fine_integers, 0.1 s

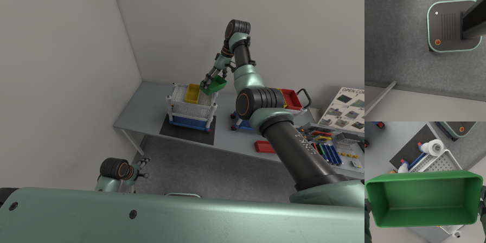R 686 -140 408, -2 17 -99, -66 74 14, 126, tips 0 -83 141, 12 80 143, -12 80 143. L 234 217 136, 3 -16 -99, -99 11 -5, 126, tips 0 102 126, 12 -102 129, -12 -101 130. Base. Head 3 55. Camera 126 5 828, 57 3 -82, 5 -100 0
68649,-13987,40840,-10894,28965,2560,12610,0,-8302,14094,1151,8025,14282,-1152,8030,14283,23361,21676,13632,20322,-22724,2182,12610,0,10159,12565,1152,-10192,12879,-1151,-10071,12964,0,0,0,532,9600

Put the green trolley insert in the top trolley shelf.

68109,-11761,39823,-16351,26492,1103,12610,0,-7302,14556,1152,7213,14632,-1152,7323,14586,23367,21674,13633,20323,-22726,2181,12610,0,10149,12582,1152,-10213,12859,-1151,-10147,12920,2,0,0,541,9600
